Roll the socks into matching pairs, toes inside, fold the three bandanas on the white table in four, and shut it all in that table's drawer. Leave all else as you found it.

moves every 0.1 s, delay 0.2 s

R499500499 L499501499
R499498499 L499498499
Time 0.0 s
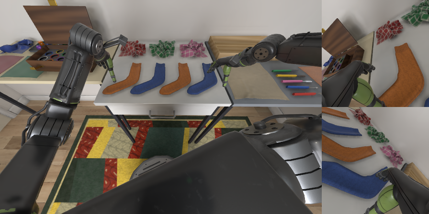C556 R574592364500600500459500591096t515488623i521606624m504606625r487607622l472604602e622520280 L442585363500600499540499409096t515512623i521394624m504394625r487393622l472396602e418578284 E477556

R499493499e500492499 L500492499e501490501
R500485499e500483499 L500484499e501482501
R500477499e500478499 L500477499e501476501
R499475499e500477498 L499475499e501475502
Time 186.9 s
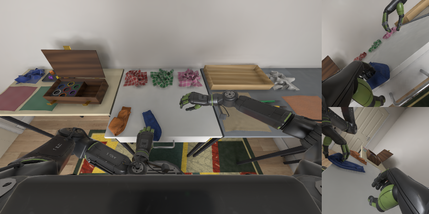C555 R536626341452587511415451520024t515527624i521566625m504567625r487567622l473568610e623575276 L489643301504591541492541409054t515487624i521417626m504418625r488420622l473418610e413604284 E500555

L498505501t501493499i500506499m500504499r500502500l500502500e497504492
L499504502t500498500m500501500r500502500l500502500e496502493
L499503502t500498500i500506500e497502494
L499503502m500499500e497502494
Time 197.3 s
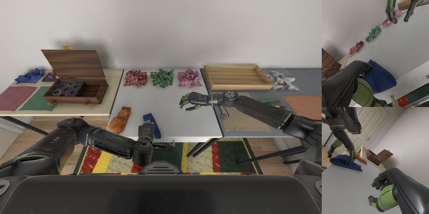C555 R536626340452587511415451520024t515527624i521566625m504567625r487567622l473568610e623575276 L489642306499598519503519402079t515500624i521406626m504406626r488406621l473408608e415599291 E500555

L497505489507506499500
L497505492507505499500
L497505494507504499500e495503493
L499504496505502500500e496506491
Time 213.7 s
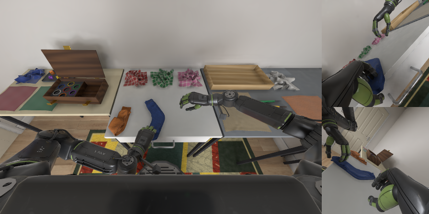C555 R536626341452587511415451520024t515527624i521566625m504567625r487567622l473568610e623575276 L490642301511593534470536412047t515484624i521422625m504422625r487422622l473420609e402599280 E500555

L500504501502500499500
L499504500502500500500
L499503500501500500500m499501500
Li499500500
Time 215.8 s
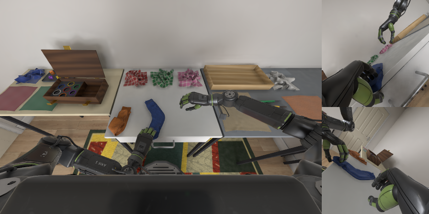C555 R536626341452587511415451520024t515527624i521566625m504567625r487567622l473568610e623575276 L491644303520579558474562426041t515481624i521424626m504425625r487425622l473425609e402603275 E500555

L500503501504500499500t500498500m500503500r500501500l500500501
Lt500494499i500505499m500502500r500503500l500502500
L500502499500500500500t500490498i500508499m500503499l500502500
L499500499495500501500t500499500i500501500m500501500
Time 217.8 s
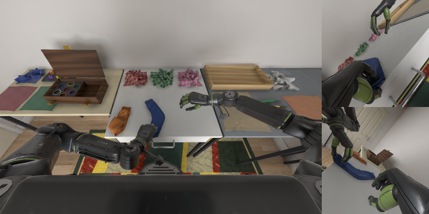C555 R536626341452587511415451520024t515527624i521566625m504567625r487567622l473568610e623575276 L491641305507598521468522408022t515471624i521434625m504433625r488434622l472432609e404596285 E500555

L500500501483500506500
L500501500486500505500e508488515
L500501499490500504500m500501501
L499502499i499500501m500500501
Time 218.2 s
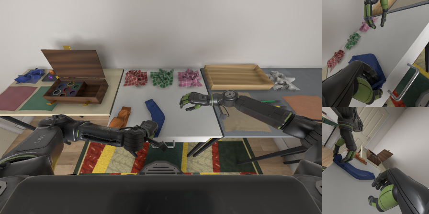C555 R536626340452587511415451520024t515527624i521566625m504567625r487567622l473568610e623575276 L491639305499600496468496405022t515473624i521435625m504435625r488434622l472432609e406592291 E500555

Li499499501
hold
Lt500498500i500501500m500502500r500501500l500501500
L498503499502500499500t500494500i501505500m500505500r500505500l500505500
L498504499505500498500m500505500
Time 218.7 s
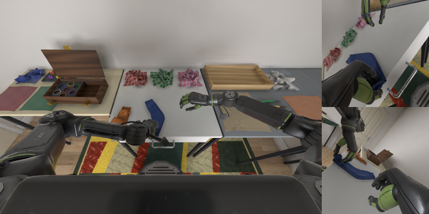C555 R536626340452587511415451520024t515527624i521566625m504567625r487567622l473568610e623575276 L491639305496599490468490406022t515473624i520436625m504436625r488434622l472432609e408590294 E500555

L499504499506500497500t500495500i500505500m500505500r500505500l500505500
L499504500505500498500t500495500i500505500m500505500r500505500l500505500
L499503501504500499500t500495500i500504500m500505500r500505500l500505500
L500503502t500495500i500505500m500505500r500505500l500505500
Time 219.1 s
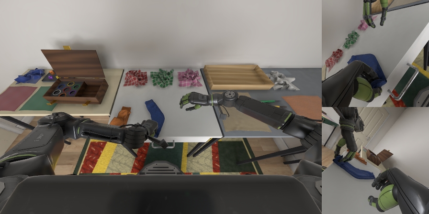C555 R536626340452587511415451520024t515527624i521566625m504567625r487567622l473568610e623575276 L492639305499600496468496405011t515467625i521441625m504441625r488439622l472437609e407591292 E500555

L500503502499500500500t500494500i500505500m500505500r500505500l501505500
L500503503497500501500t500493499i500505500m500505500r500505500l501505500
L500503502494500502500t500497499i500505499m500505500r500505500l500505500
L500503502492500503500i500506499m500506500r500506500l500505500
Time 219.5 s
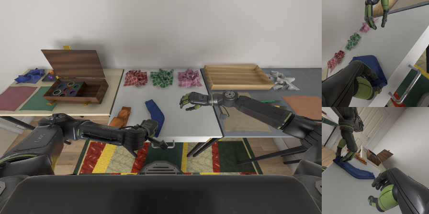C555 R536626340452587511415451520024t515527624i521566625m504567625r487567622l473568610e623575276 L492640306500600499468499405003t515465625i521447626m504447625r487445622l472443609e407591292 E500555

L500503502491500503500t501489497i500503499m500501499r500505500l500505500
L500503500491500503500t501482495i499505498m500501498
L499502499493500502500t502476493i499507497m500502498
Lt502474491i499509496m501504498
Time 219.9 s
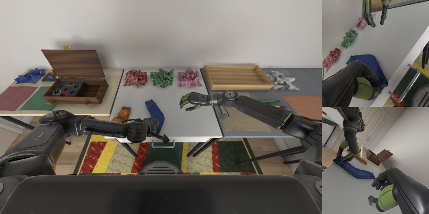C555 R536626340452587511415451520024t515527624i521566625m504567625r487567622l473568610e623575276 L492639307496599489468488406002t515467626i521450625m504451626r487451622l472449609e408589295 E500555

hold
L499503499
hold
L500501500498500501500
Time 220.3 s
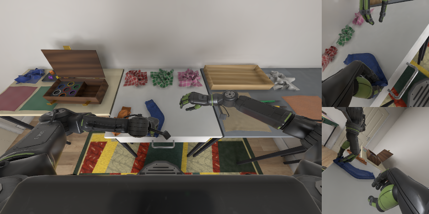C555 R536626340452587511415451520024t515527624i521566625m504567625r487567622l473568610e623575276 L492639307495598483468482407001t515464626i521448626m505449625r487453622l472451609e409589296 E500555

L500498501495500502500
L501496502492500503500
L501495502491500503500
L501494503490500504500
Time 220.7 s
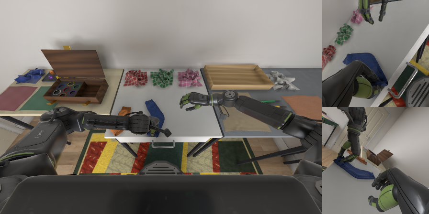C555 R536626340452587511415451520024t515527624i521566625m504567625r487567622l473568610e623575276 L492639307493597478469477408000t515464626i521448626m505449626r487453622l472451609e410588297 E500555

L501495504489501504500
L501496505487500504500
L502497505486500505500e513490512
L502497506486500505500
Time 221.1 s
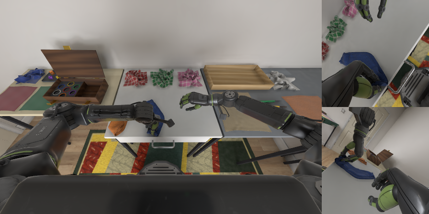C555 R536626340452587511415451520024t515527624i521566625m504567625r487567622l473568610e623575276 L493636309487592463470461413000t515464626i521448626m505449625r487453622l472451609e413585300 E500555

L502498507486500505500
L502500508486500505500
L502501508487500505500
L503503508488500504500
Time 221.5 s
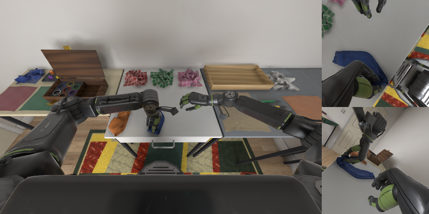C555 R536626340452587511415451520024t515527624i521566625m504567625r487567622l473568610e623575276 L493635311481581444474441424000t515464626i521448626m505449625r487453622l472451609e419583304 E500555

L502504508489500503500
L502504507493500502500
L502503507497500501500
L501502504
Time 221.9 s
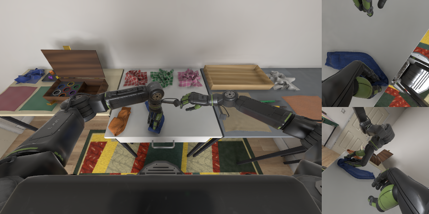C555 R536626340452587511415451520024t515527624i521566625m504567625r487567622l473568610e623575276 L494635314476568431478427436000t515464626i521448626m505449625r487453622l472451609e426582307 E500555

hold
L499501500
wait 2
L499499498505499499500
L498498497511499497500t502482493i499507497m500502498r500497500l499497500
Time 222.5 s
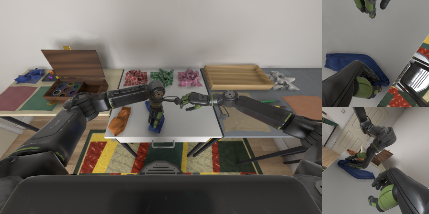C555 R536626340452587511415451520024t515527624i521566625m504567625r487567622l473568610e623575276 L495635316476567430478426437000t515464626i521448626m505449625r487453622l472451609e429582308 E500555

L498498498514500495500t501496497i500496499m499492499r499489501l498489501
L499499500515500495500t500509499i500486500m499489500r499477502l499482501
L500500501515500495500t500513499i499485500m500485500r500484500l501481500
L500500501515500495500t500515500i499486499m500487500r501492499l502488499
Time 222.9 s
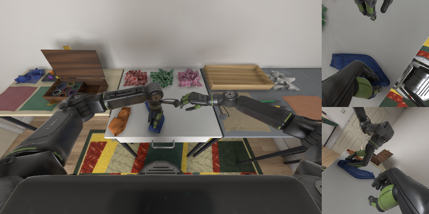C555 R536626340452587511415451520024t515527624i521566625m504567625r487567622l473568610e623575276 L495635316479577439476436427001t515463625i521446626m504446625r487449622l471448610e424582307 E500555

L500500500516500494500t500507500i500494500m500493500r501496498l501494499
L499500500516500494500
L499501500516500494500
L500501500517500494500e489501494
